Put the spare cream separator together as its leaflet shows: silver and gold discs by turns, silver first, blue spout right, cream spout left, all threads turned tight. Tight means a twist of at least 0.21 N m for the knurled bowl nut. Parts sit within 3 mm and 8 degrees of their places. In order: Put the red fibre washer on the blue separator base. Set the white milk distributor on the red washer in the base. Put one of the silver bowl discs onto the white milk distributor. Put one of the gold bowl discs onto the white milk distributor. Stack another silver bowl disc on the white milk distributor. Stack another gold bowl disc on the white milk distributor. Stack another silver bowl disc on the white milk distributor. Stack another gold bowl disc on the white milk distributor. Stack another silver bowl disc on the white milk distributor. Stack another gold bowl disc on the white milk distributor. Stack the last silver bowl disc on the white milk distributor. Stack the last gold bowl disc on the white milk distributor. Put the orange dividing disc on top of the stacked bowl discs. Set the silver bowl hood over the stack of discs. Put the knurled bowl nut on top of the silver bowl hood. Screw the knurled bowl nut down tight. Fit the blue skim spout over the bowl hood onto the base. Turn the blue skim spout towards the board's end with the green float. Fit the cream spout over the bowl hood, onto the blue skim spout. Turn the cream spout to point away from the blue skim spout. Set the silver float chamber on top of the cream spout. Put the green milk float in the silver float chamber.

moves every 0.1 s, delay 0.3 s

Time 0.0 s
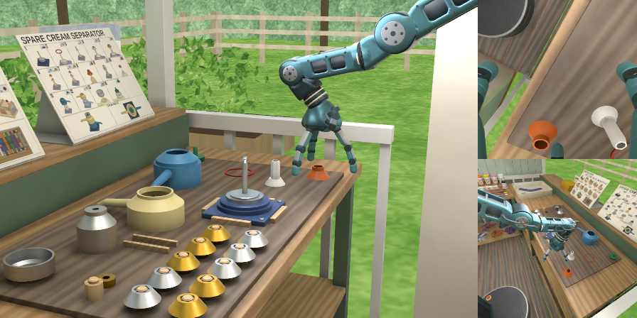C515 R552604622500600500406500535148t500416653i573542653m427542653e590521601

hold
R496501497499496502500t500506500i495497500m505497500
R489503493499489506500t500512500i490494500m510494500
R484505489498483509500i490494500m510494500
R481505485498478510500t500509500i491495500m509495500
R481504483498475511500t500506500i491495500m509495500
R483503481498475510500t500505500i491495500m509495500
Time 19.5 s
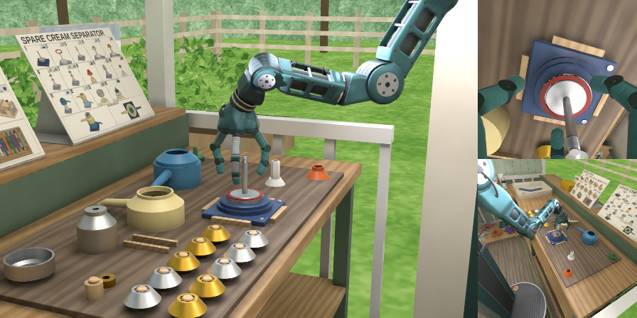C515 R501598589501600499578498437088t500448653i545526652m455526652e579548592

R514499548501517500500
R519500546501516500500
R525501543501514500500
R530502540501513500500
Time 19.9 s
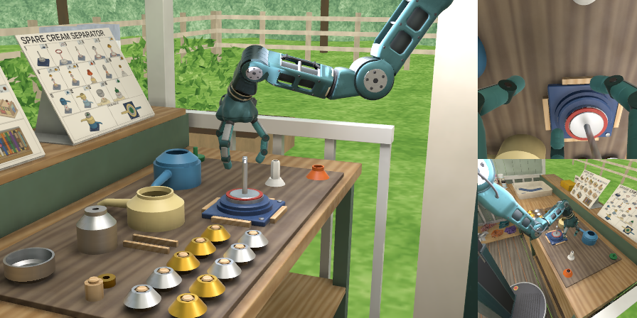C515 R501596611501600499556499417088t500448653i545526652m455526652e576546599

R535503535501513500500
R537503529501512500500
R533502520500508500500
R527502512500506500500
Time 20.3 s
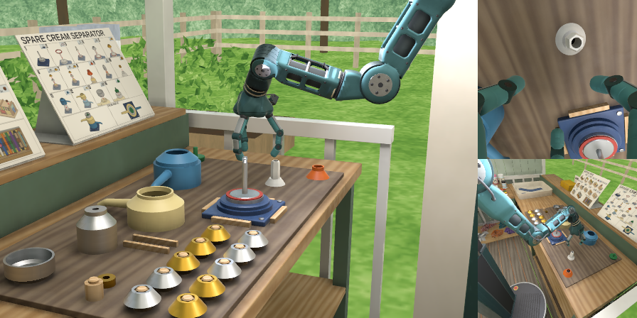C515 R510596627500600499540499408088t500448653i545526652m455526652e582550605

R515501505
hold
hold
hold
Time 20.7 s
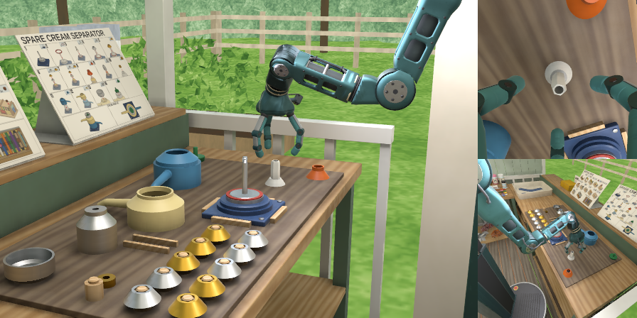C515 R525597638499600499526500403088t500448653i545526652m455526652e592554607

hold
R500505500500506500500t500503500i498499500m503499500
R500510500500512500500t500508500i493496500m507496500
R500511500500516499500t500512500i490494500m510494500
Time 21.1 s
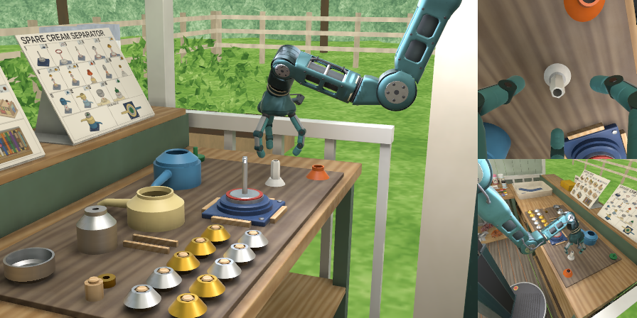C515 R525597638500600500526500403088t500448653i545526652m455526652e593554607

R499511500500517499500t500512500i490494500m510494500
R499515500501513500500t500512500i490494500m510494500
R500518500501507500500t500512500i490494500m510494500
R501516500500502500500t500506500i490494500m510494500
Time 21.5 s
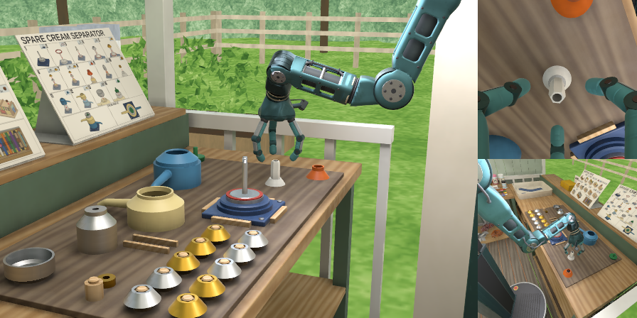C515 R526601638500600500507500400072t500457653i539522652m461522652e591553607

R500512500t500506500i496498500m504498500
R500506500i496498500m504498500
R500502500t500505499i497498499m504498499
Rt500501500i498499500m502499500
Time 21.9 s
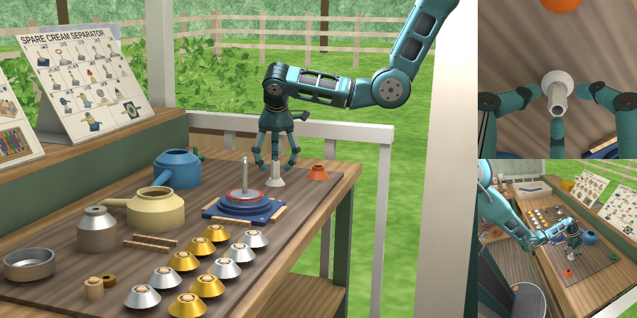C515 R525608638500600500498500400046t500469653i527516652m473516653e590553607

hold
Rt500502500i499499500m501499500
Rt500505500i496498500m504498500
hold
Rt500505500i496498500m504498500
Rt500505500i496498500m504498500
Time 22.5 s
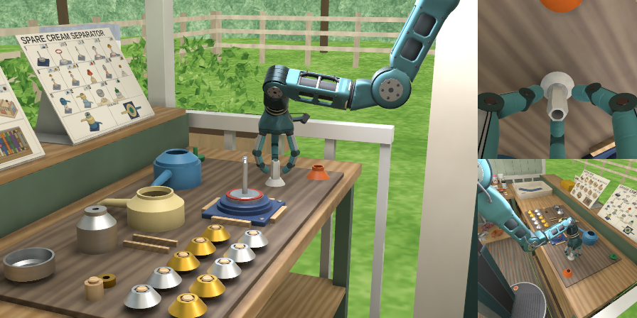C515 R525609638500600500498500400040t500472653i525514652m476514652e590553607

Rt500505500i496498500m504498500
Rt500505500i496498500m504498500
Rt500505500i496498500m504498500
Rt500505500i496498500m504498500
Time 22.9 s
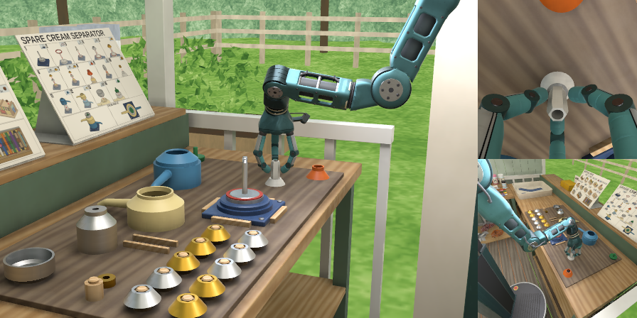C515 R525609638500600500498500400029t500479652i520512652m480512652e590553607

Rt500505500i496498500m504498500
Rt500501499i499499499m501499499
Rt500507496i491495495m509495495
Rt500512493i484491490m516491490
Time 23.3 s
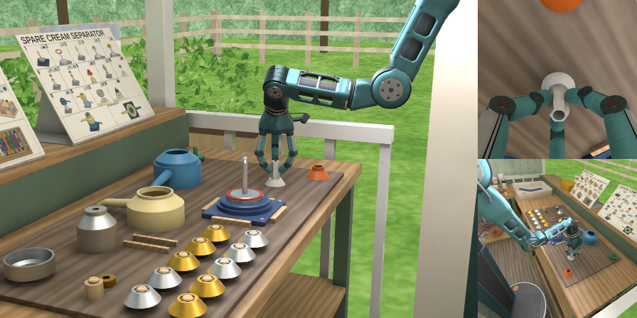C515 R525609638500600500498500400019t500484653i516510652m484509653e590553607

Rt500516491i480489488m520488488
R500498500
R500488500t500515492
R499476498500499500500
R495470488500496500500
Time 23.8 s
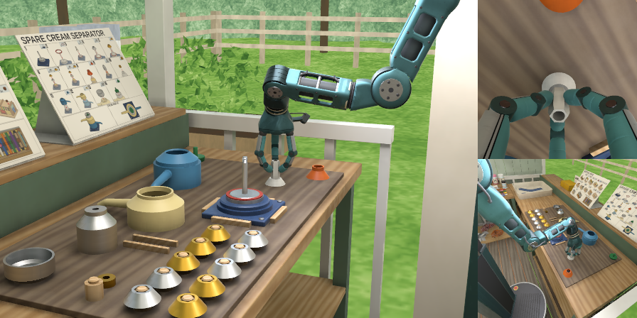C515 R525609638500600500498500400016t500486652i515509651m485508652e590553607

R491469477500491500500
R488471468500488500500
R486473462500486499500
R484474460500485499500
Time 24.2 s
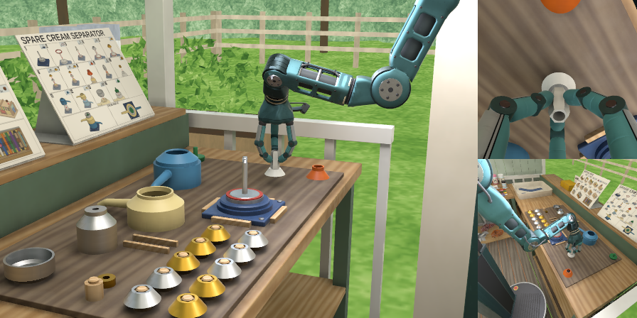C515 R525601636500600500501500400015t500486652i515509651m485508652e589553607

R484475460499485500500
R484476460499485500500
R484477459500486500500
R484478458500486500500
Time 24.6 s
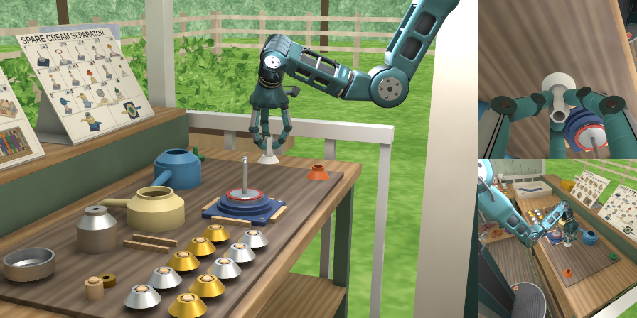C515 R519589620500600501521501402015t500486652i515509651m485508652e585551602

R483480458499486500500
R483482458499485500500
R484485459500486500500
R487493466500489500500
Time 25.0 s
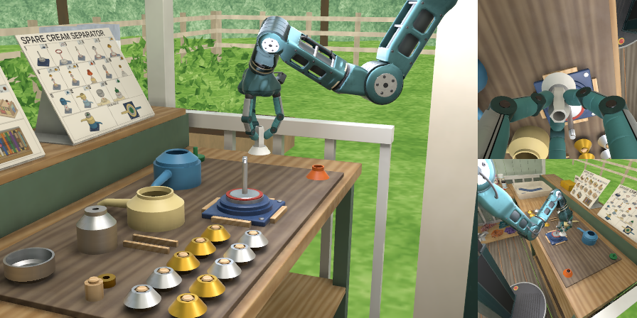C515 R513580604500600501539501408015t500486652i515509651m485508652e579548595

R491501476499493500500
R495503488499496500500
hold
hold
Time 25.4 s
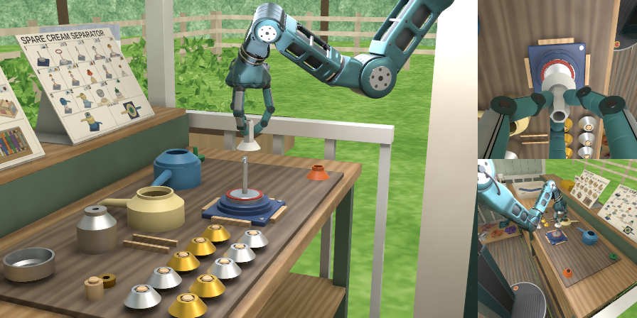C515 R507573586500600501558501418015t500486652i515509651m485508652e573543587

hold
hold
R500507500502499501500
R499515500504497502500
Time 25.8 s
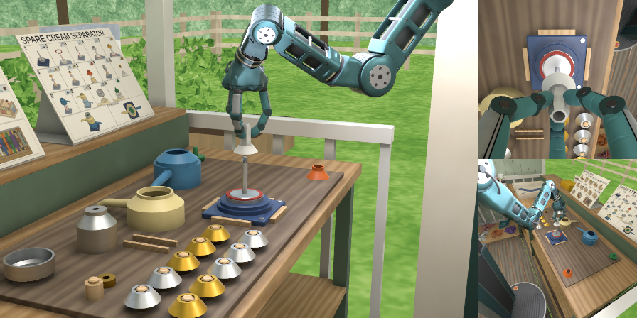C515 R505573582501600500562500421015t500486652i515509651m485508652e573543586

R499519500
R500520500
R500526500
R500533500
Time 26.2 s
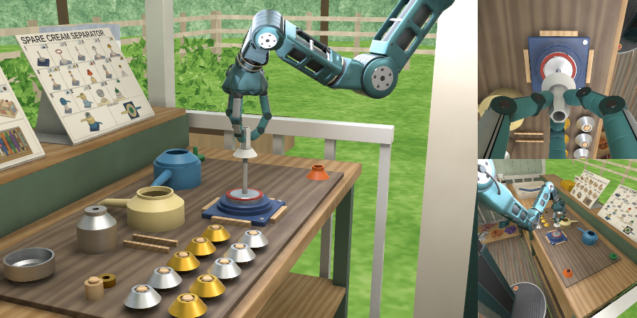C515 R505576582499600503563503423015t500486652i515509651m485508652e575544586

R501534500
R500529499
R500521499
R500513499
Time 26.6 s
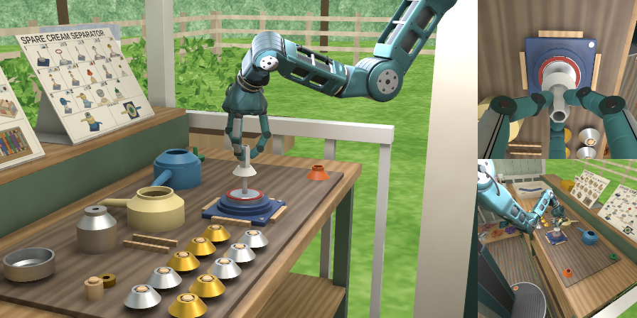C515 R505588582499600504564504423015t500486652i515509651m486508651e577546587

R500506499
hold
hold
Rt500511494i486492492m514492492
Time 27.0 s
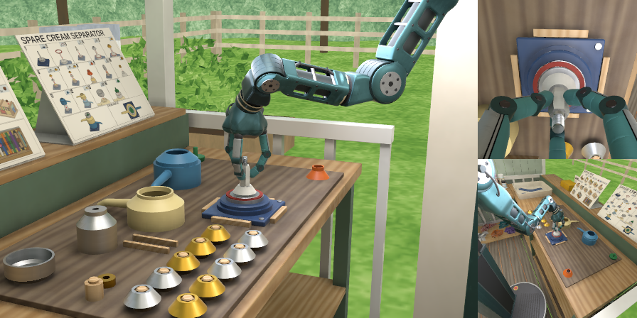C515 R505597582499600504564504423015t500486652i515509651m486508651e579547587

Rt500504499i495497498m505497498
Rt500499500i501500500m499500500
Rt500499500
Rt500499500i501501500m498501500
Rt500498500i502501500m498501500
Rt500493499i505503500m495503500
Rt500485499i511506500m490506500
Rt500482500i514508501m486508501
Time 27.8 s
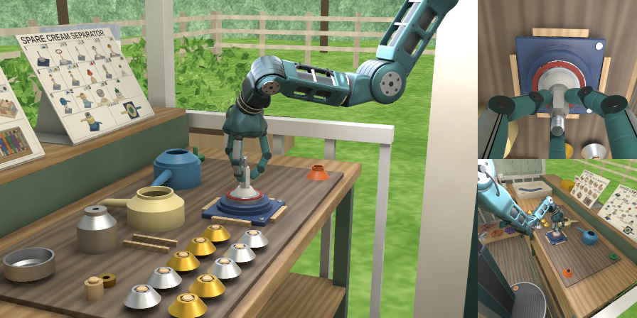C515 R505598582499600504564504423020t500483652i517510652m484509652e579547587

Rt500482501i516509501m483510501
Rt500486500i513507500
Rt500492500i507504500
Ri503502500m496502500
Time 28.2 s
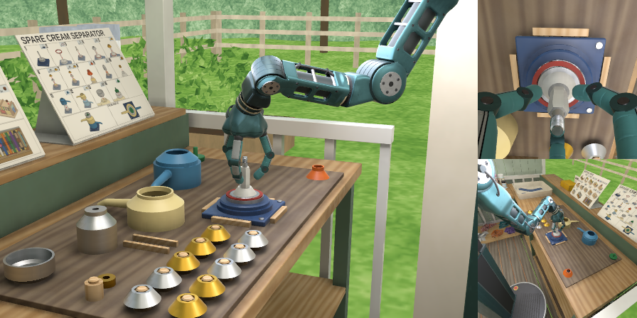C515 R505598581499600504564504423047t500467652i528516652m473515652e579547587

hold
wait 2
R500497500
R500486500
R500474499500499500500
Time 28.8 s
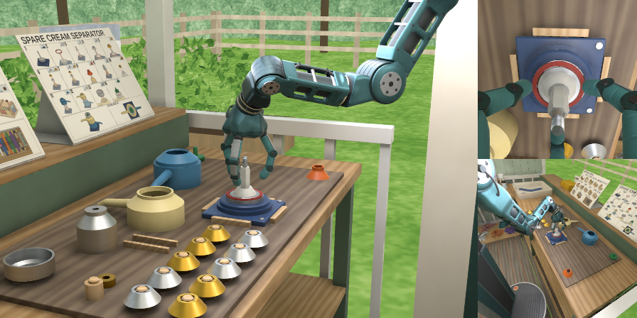C515 R505598582499600504564504423069t500457652i537521653m463521653e579547587

R499467490500494499500
R498468479500487499500
R497482467499480500500
R497500457499475500500
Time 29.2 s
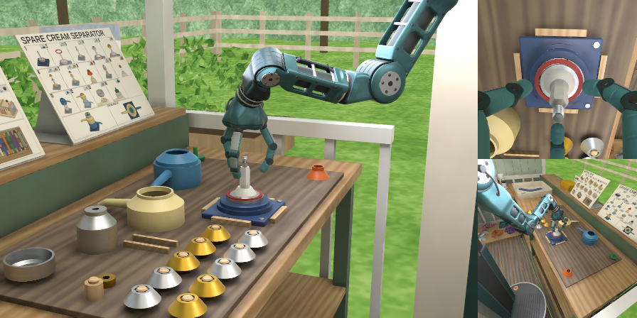C515 R504592581498600504564504423069t500457652i537521653m463521653e578546587

R498514452499473499500
R500521451499472499500
R502524452499472499500
R504526453499473500500
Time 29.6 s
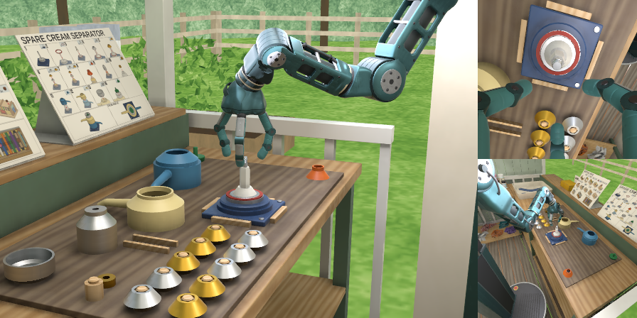C515 R504585568498600503583503444069t500457652i537521653m463521653e578545582

R506528454498474500500
R508528456498476499500
R508524464499480499500
R507518473499485500500
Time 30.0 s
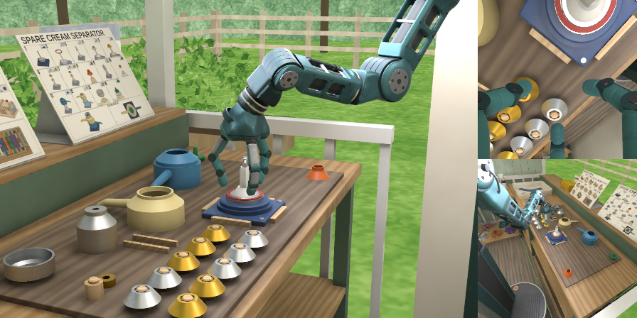C515 R504593550499600502597501477069t500457652i537521653m463521653e579544577

R503510486499492500500
R501504496
hold
hold
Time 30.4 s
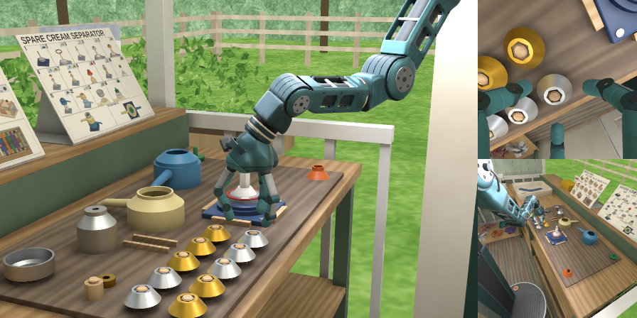C515 R508605531500600501599500512069t500457652i537521653m463521653e579542572

R500509500
R500519499
R500521499
R500517500
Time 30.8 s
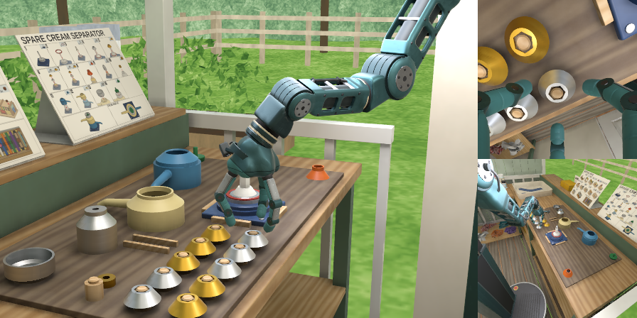C515 R509606530500600500599500514069t500457652i537521653m463521653e579542571

R500513500
R500510500
R501505500
hold
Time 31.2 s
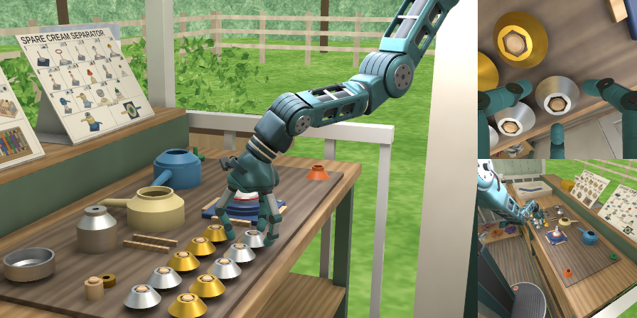C515 R509613530501600500599499514069t500457652i537521653m463521653e578541570

hold
hold
R500501501t500505500i495497500m505497500
hold
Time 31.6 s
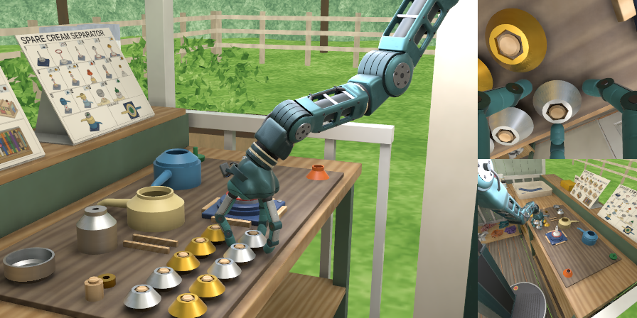C515 R509616530500600500599500514069t500457652i537521653m463521653e577540570

hold
Rt500504500i495497500m505497500
Rt500504500i495497500m505497500
Rt500504500i495497500m505497500
Rt500501500i497498499m503498499
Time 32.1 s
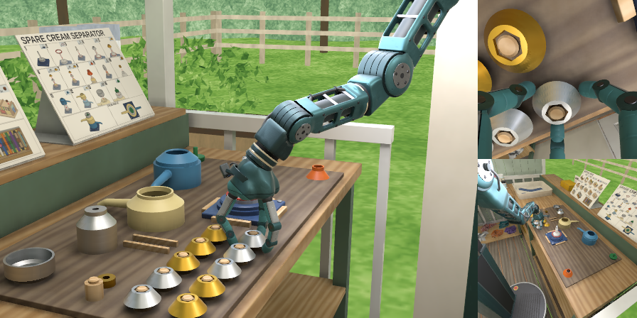C515 R509616530500600500599500514059t500462652i533519653m467519653e577540570

hold
Rm502499499
Ri498499499
R500494500
R500482500
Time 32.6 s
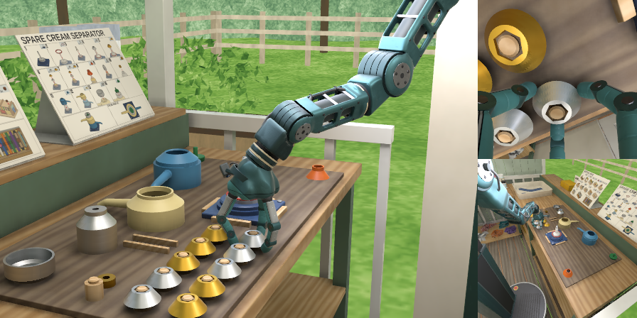C515 R509616530500600500599500514056t500463653i531518653m469518653e577540570

R500473506500504500500
R499469518500511500500
R498469530500518500500
R498471537500523500500
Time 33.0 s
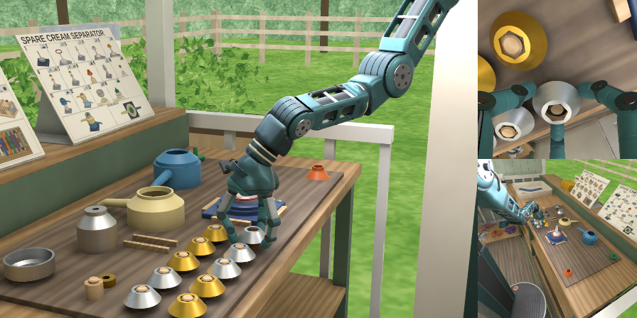C515 R509613530500600500599500514056t500463653i531518653m469518653e578541571

R498475539500525500500
R498477539501526500500
R498478539501526499500
R497479538500526499500
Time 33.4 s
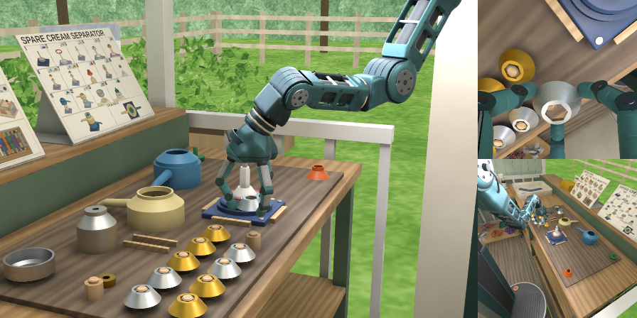C515 R508600541500600499600500490056t500463653i531518653m469518653e581545576

R497481538500526500500
R498482538501526500500
R498484538501525499500
R498487538501525499500
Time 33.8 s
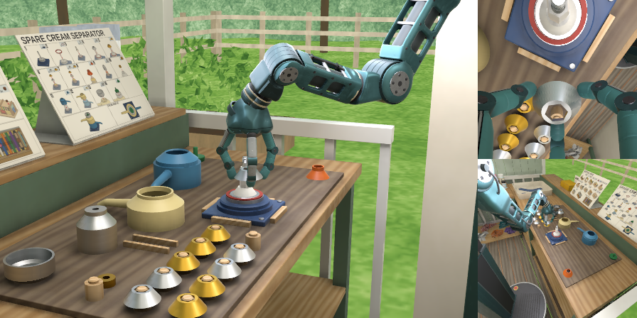C515 R507590558500600499588500453056t500463653i531518653m469518653e580545580

R498493533501522500500
R498500525501517500500
R499504515500511499500
R500503506
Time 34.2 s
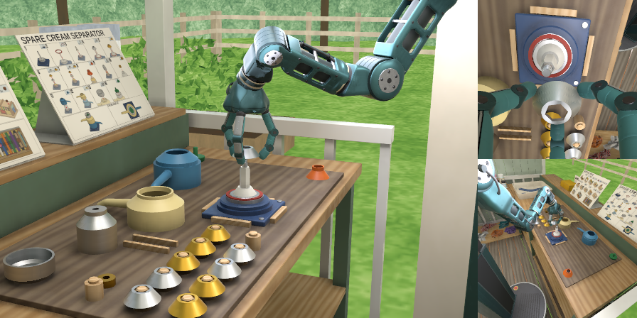C515 R505583574500600500564500423056t500463653i531518653m469518653e576544584

hold
R501500499501499500500
hold
R500500500
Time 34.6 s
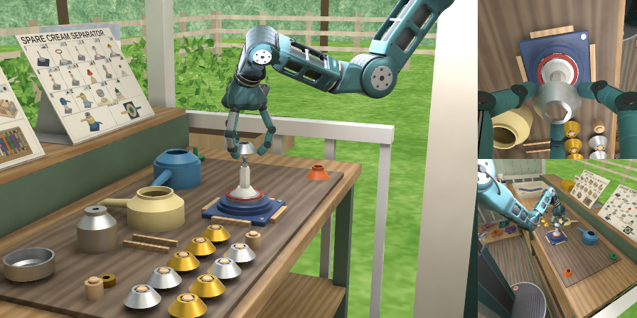C515 R505584582500600499549499413056t500463653i531518653m469518653e574543586

R500508500500500501500
R501520500
R502528500501500501500
R501526499
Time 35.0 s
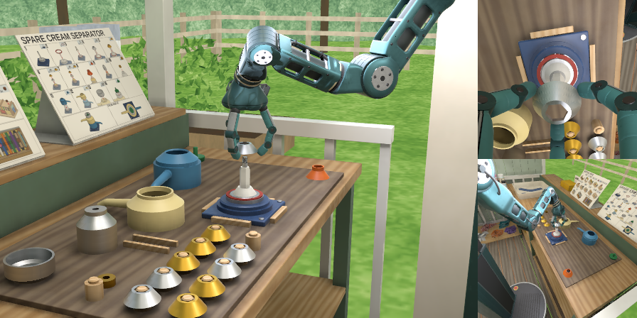C515 R505584582500600500550500413056t500463653i531518653m469518653e574543586

R500522499
R500516500
R500514501
R500516500
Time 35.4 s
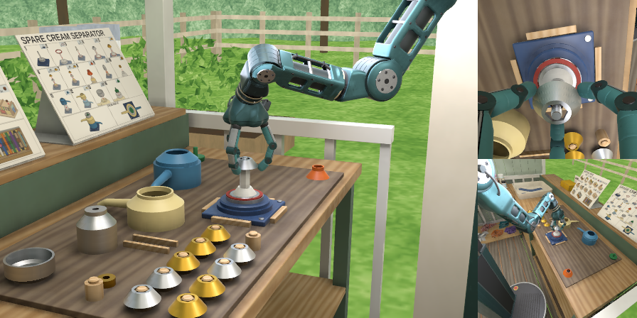C515 R505594582499600501550502413056t500463653i531518653m469518653e577545587

R500517500
R500516500
R500511500
R500505500
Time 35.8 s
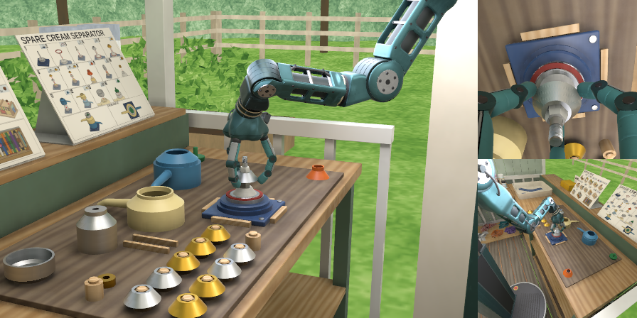C515 R505601582499600501550502413056t500463653i531518653m469518653e577546587

hold
hold
Ri499499500m501499500
Rt500501500i500500501m501500500
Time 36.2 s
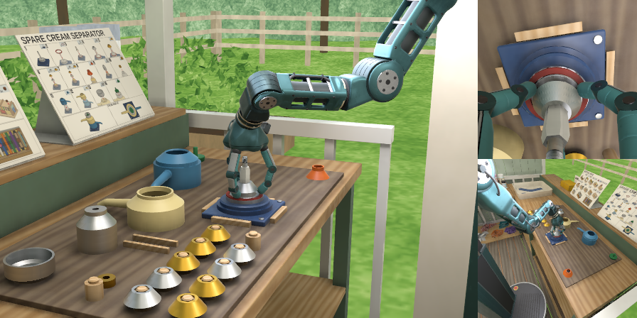C515 R505606582499600501550502413056t500463653i531518653m469518653e577546587

Rt500499500i501501500m499501500
Rt500498500i502501500m498501500
Rt500497500i502501500m498501500
Rt500496500i503502500m497502500
Rt500495500i506503500m495503500
